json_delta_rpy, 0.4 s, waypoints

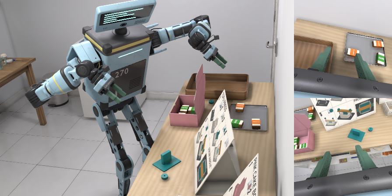R 473 -309 291, 60 42 -68, 57 -82 0, 58. L 507 377 244, 62 38 -69, 52 -86 -1, 57. Base. Camera 1718 -1079 974, -73 53 -43, 63 77 -11

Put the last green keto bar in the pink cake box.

{"right": {"position": {"x": -0.3, "y": -0.3, "z": 0.0}}, "left": {"position": {"x": 13.2, "y": 6.5, "z": 2.2}, "rotation": {"roll": 1.2, "pitch": -2.4, "yaw": -1.5}}, "base": {"forward": 0.0, "left": 0.1, "turn_left": 0.0}}
